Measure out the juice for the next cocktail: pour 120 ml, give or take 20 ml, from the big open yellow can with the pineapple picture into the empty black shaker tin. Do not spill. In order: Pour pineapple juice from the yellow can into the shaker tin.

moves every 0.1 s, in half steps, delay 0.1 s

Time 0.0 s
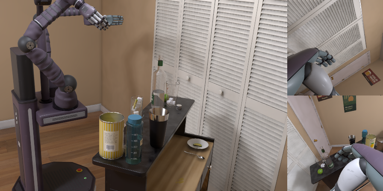C520 R445565722561567542548511413114t515476637i521609641m504609641r487610636l472611618e344596690 L450572831546490412411504454114t515524637i521391641m504391641r487390636l472389618e319581833

hold
Rt500499500i500502499
Rt500493496i500509495m500505497r500502499l500501500
Rt500484491i500515491m500512493r500510495l499506497
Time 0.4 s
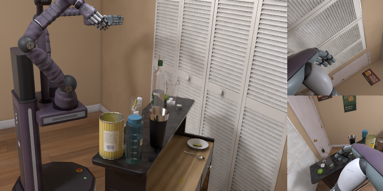C520 R445565722561567542548511413114t515473636i521612639m504611640r487611636l472611618e344596690 L450572831546490412411504454114t515524637i521391641m504391641r487390636l472389618e319581833

Rt500481486i500517487m500515489r500513491l499511493
Rt500485488i500513489m500516487r500515489l498514490
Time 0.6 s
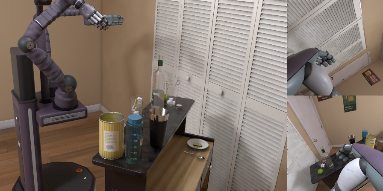C520 R445565722561567542548511413114t515460628i521624631m504621633r487619631l471617615e344596690 L450572831546490412411504454114t515524637i521391641m504391641r487390636l472389618e319581833

Ri500509492m500513490r500515488l498515487
Rt500497497r500509493l499509492
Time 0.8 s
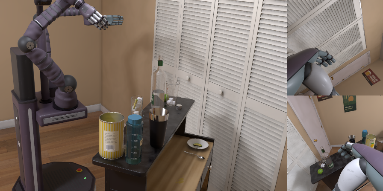C520 R445565722561567542548511413114t515453622i521631625m504631625r487629623l470626607e344596690 L450572831546490412411504454114t515524637i521391641m504391641r487390636l472389618e319581833

Rt500499498r500505496
Ri500501500l499505495
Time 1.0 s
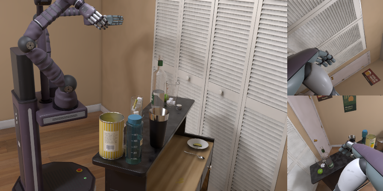C520 R445565722561567542548511413114t515452621i521633623m504633623r487633620l470630604e344596690 L450572831546490412411504454114t515524637i521391641m504391641r487390636l472389618e319581833

R502500497
R505498486501504498500
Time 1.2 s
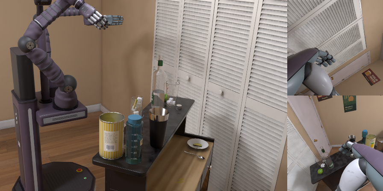C520 R445565722561567542548511413114t515452620i521634623m504634623r487634619l469633601e344596690 L450572831546490412411504454114t515524637i521391641m504391641r487390636l472389618e319581833

R511496468502508497500l500501499e501502496
R517492443505516494500e501504488
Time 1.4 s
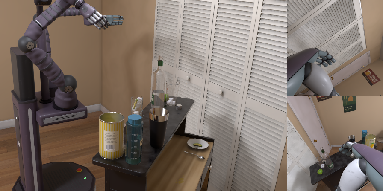C520 R446565720562566541546511412114t515452620i521634624m504634623r487634619l469633600e343596690 L450572831546490412411504454114t515524637i521391641m504391641r487390636l472389618e319581833

R526490417506522492500e503506482
R533492390508528489500e503510480
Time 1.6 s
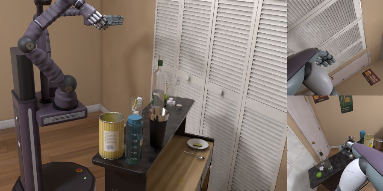C520 R448564713566564539541512410114t515452620i521634624m504634623r487634619l469634600e344596688 L450572831546490412411504454114t515524637i521391641m504391641r487390636l472389618e319581833

R535496367508532489500e502512477
R534500344509538487500e502514474
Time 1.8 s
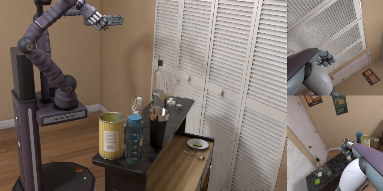C520 R452563701572561534533513407114t515452620i521634624m504634623r487634619l469634600e344597686 L450572831546490412411504454114t515524637i521391641m504391641r487390636l472389618e319581833

R534506324509544487500e502516470
R531518308509548487500e504520468
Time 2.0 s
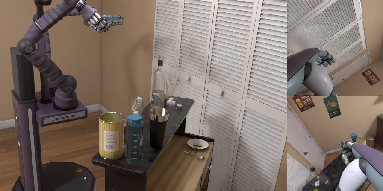C520 R455563686578557526522515404114t515452620i521634624m504634623r487634619l469634600e344599684 L450572831546490412411504454114t515524637i521391641m504391641r487390636l472389618e319581833

R527530297507550488500e504522464
R520544289505550489500e503526462
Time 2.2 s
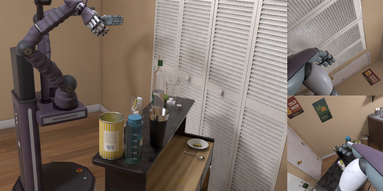C520 R458565667583554516508517402114t515452620i521634624m504634623r487634619l469634600e345601680 L450572831546490412411504454114t515524637i521391641m504391641r487390636l472389618e319581833

R514556287501550491500e504526461
R507570290500550493500e505528459
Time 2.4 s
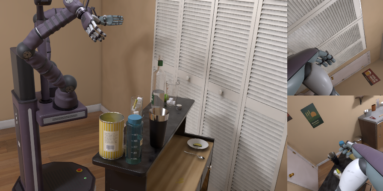C520 R460570648586551504494518402114t515452620i521634624m504634623r487634619l469634600e345603677 L450572831546490412411504454114t515524637i521391641m504391641r487390636l472389618e319581833

R502584296498548496500e507530460
R497596307496546499500e507532460
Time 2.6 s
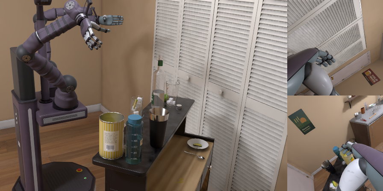C520 R460577628586550492480519404114t515452620i521634624m504634623r487634619l469634600e346606673 L450572831546490412411504454114t515524637i521391641m504391641r487390636l472389618e319581833

R495606320492542501500e508534461
R493610339489536505500e508534461
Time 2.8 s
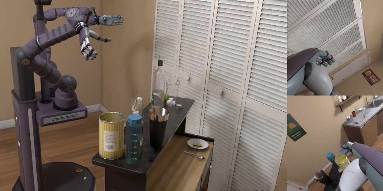C520 R460586611584550480468517407114t515452620i521634624m504634623r487634619l469634600e347609669 L450572831546490412411504454114t515524637i521391641m504391641r487390636l472389618e319581833

R494616359490530507500e509532464
R495616378491526509500e509530467
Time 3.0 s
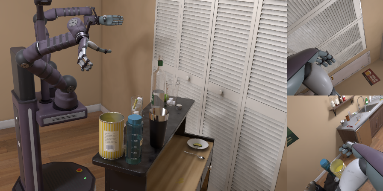C520 R459596597581551471459513410114t515452620i521634624m504634623r487634619l469634600e348612666 L450572831546490412411504454114t515524637i521391641m504391641r487390636l472389618e319581833

R497614396491522509500e508530469
R498606414491516509500e508528471
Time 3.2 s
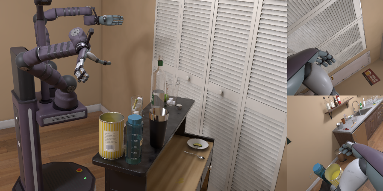C520 R458607587577553464452510413114t515452620i521634624m504634623r487634619l469634600e349614663 L450572831546490412411504454114t515524637i521391641m504391641r487390636l472389618e319581833

R498598432490512510500e508526476
R498588444491510509500
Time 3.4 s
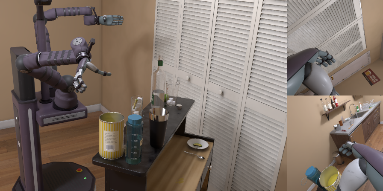C520 R458616580574554460449506414114t515452620i521634624m504634623r487634619l469634600e349617661 L450572831546490412411504454114t515524637i521391641m504391641r487390636l472389618e319581833

R501574458492508507500
R501558471495504506500
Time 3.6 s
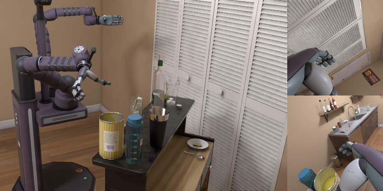C520 R458623575571555457447503416114t515452620i521634624m504634623r487634619l469634600e350618659 L450572831546490412411504454114t515524637i521391641m504391641r487390636l472389618e319581833

R500542483496502505500
R499524492
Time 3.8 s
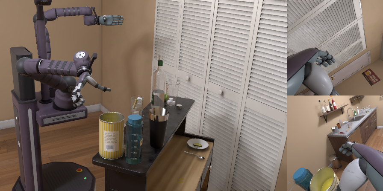C520 R458628573570556455446501416114t515452620i521634624m504634623r487634619l469634600e350619658 L450572831546490412411504454114t515524637i521391641m504391641r487390636l472389618e319581833

R500510497
hold
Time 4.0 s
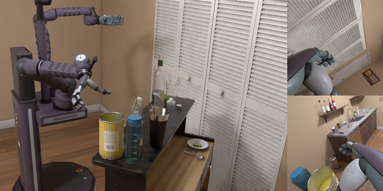C520 R458629572570556455446500416114t515452620i521634624m504634623r487634619l469634600e350620658 L450572831546490412411504454114t515524637i521391641m504391641r487390636l472389618e319581833

hold
R499498502
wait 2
R498498503
hold
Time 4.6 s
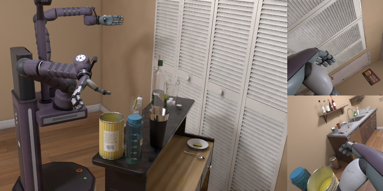C520 R458629572570556455446500416114t515452620i521634624m504634623r487634619l469634600e350620658 L450572831546490412411504454114t515524637i521391641m504391641r487390636l472389618e319581833

hold
R500496503
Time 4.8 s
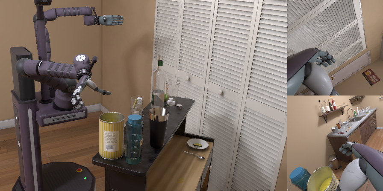C520 R458629572570556455446500416114t515452620i521634624m504634623r487634619l469634600e350620658 L450572831546490412411504454114t515524637i521391641m504391641r487390636l472389618e319581833

hold
hold
R503510500t500501502i500499500r500498502l500498502
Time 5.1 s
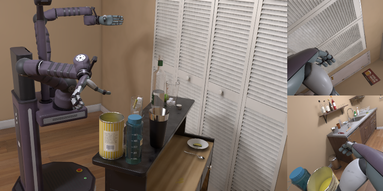C520 R458629572570556455446500416114t515452620i521634624m504634623r487634619l469634600e350620658 L450572831546490412411504454114t515524637i521391641m504391641r487390636l472389618e319581833

R507524498t500504504i500497502m500498501r500497503l501497504
R516550492t500502503i500496503m500496503r500497503
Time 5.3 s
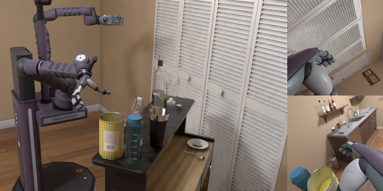C520 R458630572570556455446500416114t515453621i521633624m504634623r487633620l469632602e350620658 L450572831546490412411504454114t515524637i521391641m504391641r487390636l472389618e319581833

R525572486t500503502i500498501m500498500r500497503l501497503
R531588481t500510507i500494502m500497501e518536469
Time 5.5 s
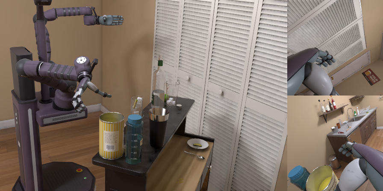C520 R460635571570556455446500416114t515455623i521630626m504631625r487631622l470630604e351622656 L450572831546490412411504454114t515524637i521391641m504391641r487390636l472389618e319581833

R535594479t500502502i500496504m500496504r500497502l500498502e524542463
R536596477t500500501i500499503m500497504e530546462
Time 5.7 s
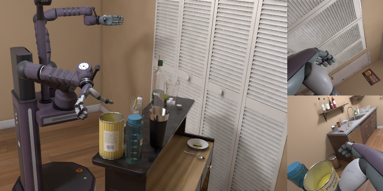C520 R463643569570556455446500416114t515460627i521627627m504630625r487629624l470629605e353626653 L450572831546490412411504454114t515524637i521391641m504391641r487390636l472389618e319581833

R539592477t500498499i500499503m500497504r500496502l500497503e535548461
R540582475t500501501i500498502m500497503
